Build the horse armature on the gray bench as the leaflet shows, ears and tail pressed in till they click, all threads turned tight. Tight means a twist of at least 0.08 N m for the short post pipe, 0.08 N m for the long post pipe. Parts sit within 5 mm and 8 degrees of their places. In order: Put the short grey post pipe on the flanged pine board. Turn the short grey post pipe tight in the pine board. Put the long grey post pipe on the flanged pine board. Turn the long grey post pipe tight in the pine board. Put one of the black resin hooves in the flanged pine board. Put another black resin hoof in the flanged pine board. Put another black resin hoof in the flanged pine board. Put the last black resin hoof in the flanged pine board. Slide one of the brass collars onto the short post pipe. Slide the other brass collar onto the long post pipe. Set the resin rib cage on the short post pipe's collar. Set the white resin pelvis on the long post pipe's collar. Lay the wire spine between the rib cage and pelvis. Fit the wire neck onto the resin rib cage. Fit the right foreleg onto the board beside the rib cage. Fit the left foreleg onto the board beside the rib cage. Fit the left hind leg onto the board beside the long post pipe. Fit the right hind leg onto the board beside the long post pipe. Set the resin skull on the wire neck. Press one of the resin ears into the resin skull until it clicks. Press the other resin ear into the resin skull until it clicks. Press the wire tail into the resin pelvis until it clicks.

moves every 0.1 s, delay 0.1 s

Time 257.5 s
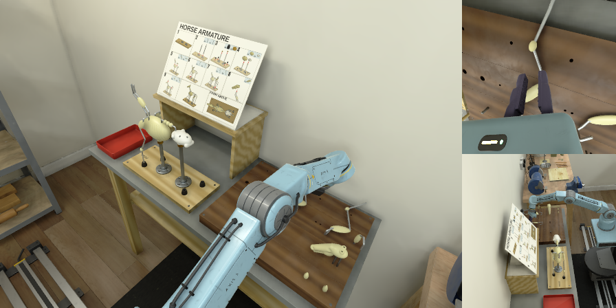C537 R580669421491591540596518479019e525610347

hold
R500500500
R501501500500499500500
R502501502500495500500
R503503504499491500497
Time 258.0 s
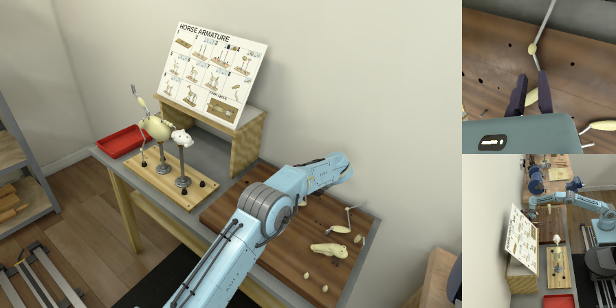C537 R580669421491591540596518479019e525610347

R502507505499493500500
R500511505500496500494
R498511506
R497510505
R497505503
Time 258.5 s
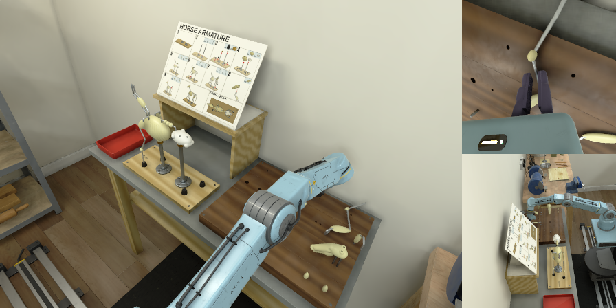C537 R580673424487592538598518489011e529617349

hold
hold
R500500500500500500489
hold
hold
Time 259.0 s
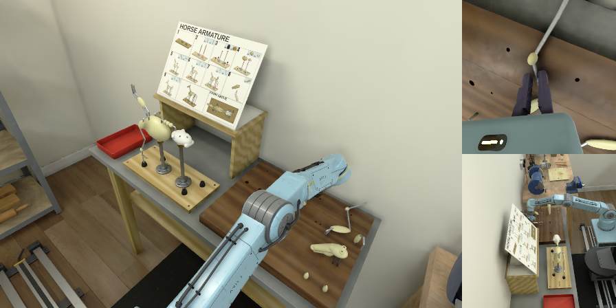C537 R580674425487591538598518489008e528618349

hold
hold
hold
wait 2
R500491500
R500481500
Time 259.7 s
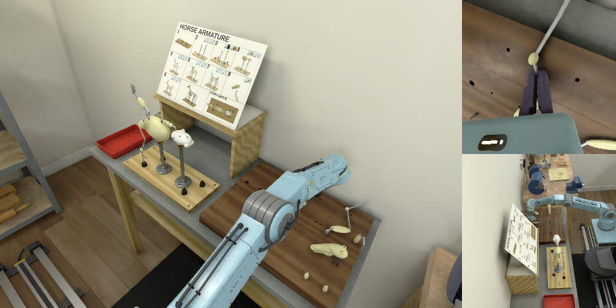C537 R580674425487592538598518489004e528617349

R500475498
R501476497
R501484493
R500492490
R497495487500502501500
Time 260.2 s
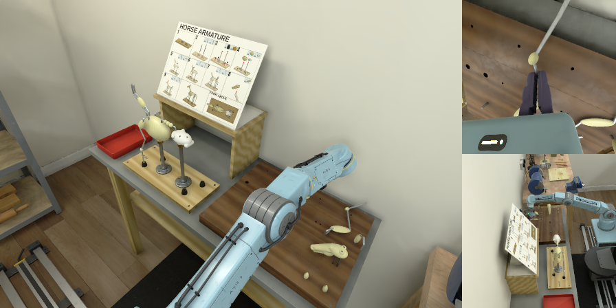C537 R580664422487591538598518489004e527612347

R492495486500504502500e491474490
R483491486501508503500
R473487486502512504500
R464484486502515505500
R460482484503518506500
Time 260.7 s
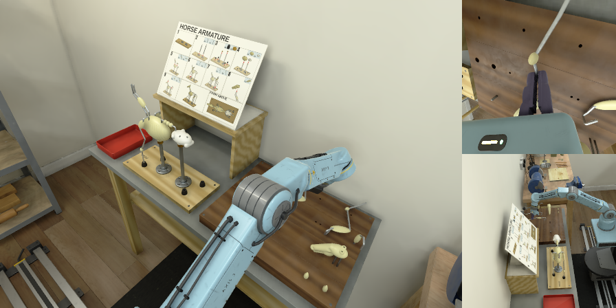C537 R571659415488590542594524475004e516592340

R457480482503520506500
R453479480503521507500
R450480482504523508500
R449482484505525509500
R452486488505525509500
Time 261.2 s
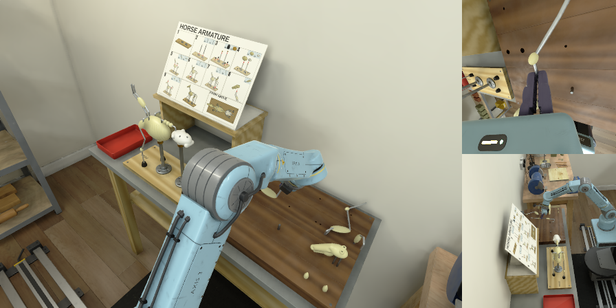C537 R546648404496585552573538443004e493569325

R459492493504524508500
R468496498503520507500
R478498501503514505500
R480500502503513505500
R475500502504516506500
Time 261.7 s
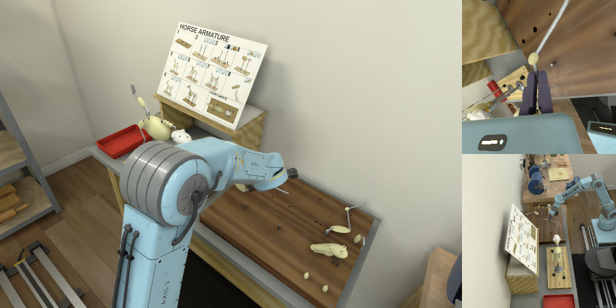C537 R528645400505581558541551424004e480562317

R467499502506521507500
R460498502508525509500
R462499502508523508500
R468499502507519506500
R475499502506515505500
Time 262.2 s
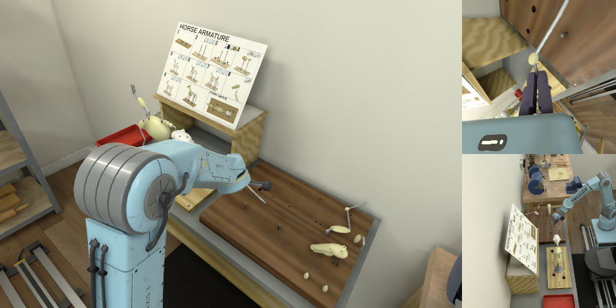C537 R509645401518576563501564423004e469559310

R479499502505511504500
R480500501505510504500
R478500501506512504500
R475499502507513504500
R470499503509514505500
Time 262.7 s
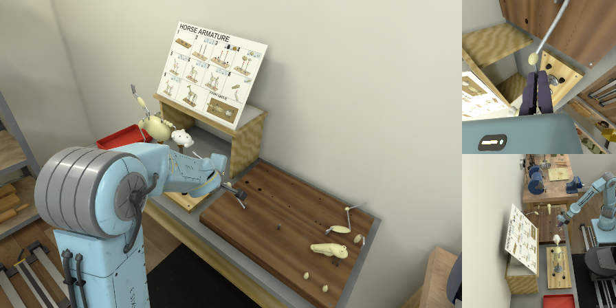C537 R499644401525571565480570431004e462559308

R461499503513519507500
R454499503516522509500
R453499506517522509500
R458499511518521509500e473508509
R466499520520519509500e469512517
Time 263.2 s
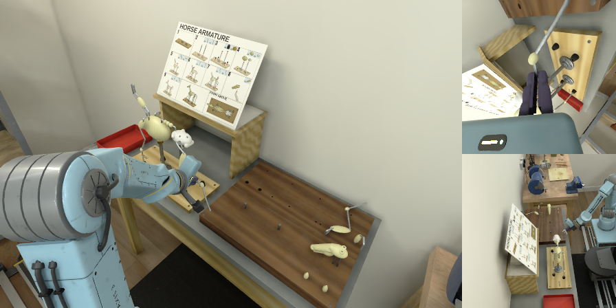C537 R475643402541558571447578467004e448560307

R472498529522518509500
R480498535522516509500
R486501535520514508500
R494504531516510506500
R501507526510506504500
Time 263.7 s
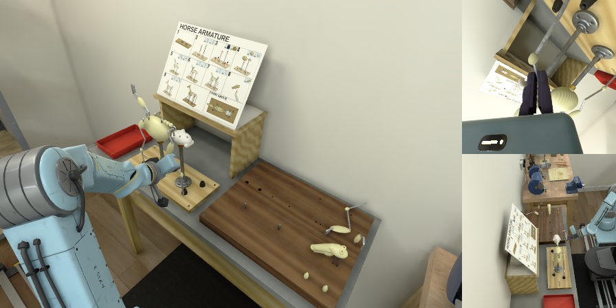C537 R463643417554540574430571512004e435569318

R507509519505503502500
R508509513502501501500
R504505506
R501501501500500500500
hold
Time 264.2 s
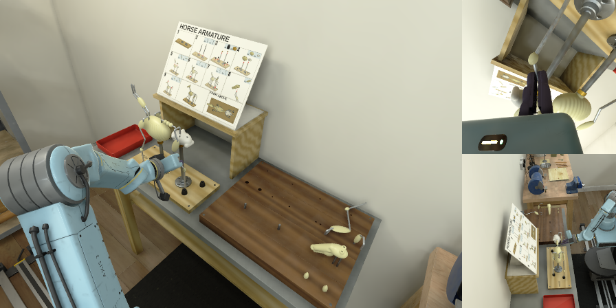C537 R465647426557535574428566523004e432575328

R500500500
R499501500
R498502500501500501500
R498504501
R499505501
R499505501
